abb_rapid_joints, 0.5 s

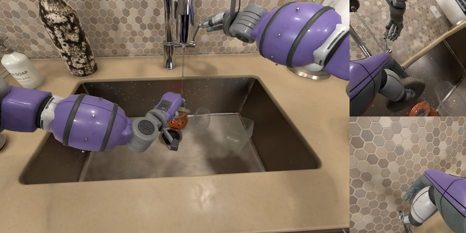R joints 119 30 -94 62 38 -23 134, 815 -113 421, 58 73 -36, 78 -62 0, 28, tips 15 23 124, 21 66 125, 4 66 125, -12 66 122. L joints 112 30 -120 110 -20 -57 115, 572 -19 213, 56 -27 -78, -71 34 -62, 6, tips 15 -36 125, 22 -58 126, 4 -57 126, -13 -51 122. Torso joints 395. Base. Head 0 48. Camera 177 1 613, 67 0 -74, 0 -100 0
T_ROB_R: MoveAbsJ [118.9,29.8,-94.0,61.8,38.1,-22.9,134.1], vmax, fine, tool0;
T_ROB_R: g_MoveTo 27.7;
T_ROB_R: Set_thumb [14.9,23.5,124.2];
T_ROB_R: Set_index [21.0,65.9,125.5];
T_ROB_R: Set_middle [4.1,66.5,125.1];
T_ROB_R: Set_ring [-12.4,65.5,121.8];
T_ROB_L: MoveAbsJ [112.2,30.1,-120.3,109.7,-19.8,-57.3,115.5], vmax, fine, tool0;
T_ROB_L: g_MoveTo 6.0;
T_ROB_L: Set_thumb [15.5,-36.4,124.8];
T_ROB_L: Set_index [21.6,-58.3,126.2];
T_ROB_L: Set_middle [3.7,-56.6,125.7];
T_ROB_L: Set_ring [-13.1,-51.1,122.2];
Set_torso [395.2];
Set_base [0.0,0.0,0.0];
Set_head [0.0,48.1];

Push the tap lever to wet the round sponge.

T_ROB_R: MoveAbsJ [119.1,34.9,-94.1,67.2,39.5,-20.7,132.4], vmax, fine, tool0;
T_ROB_R: g_MoveTo 13.3;
T_ROB_R: Set_thumb [15.3,34.3,123.9];
T_ROB_R: Set_index [21.4,60.9,125.1];
T_ROB_R: Set_middle [4.0,61.0,125.3];
T_ROB_R: Set_ring [-12.4,59.4,121.8];
T_ROB_L: MoveAbsJ [112.2,30.1,-120.3,109.7,-19.7,-57.4,115.4], vmax, fine, tool0;
T_ROB_L: g_MoveTo 0.0;
T_ROB_L: Set_thumb [15.4,-40.3,123.8];
T_ROB_L: Set_index [21.4,-55.0,125.2];
T_ROB_L: Set_middle [3.9,-54.6,125.4];
T_ROB_L: Set_ring [-13.0,-50.4,121.9];
Set_base [-0.1,0.1,0.0];
Set_head [-0.1,48.1];
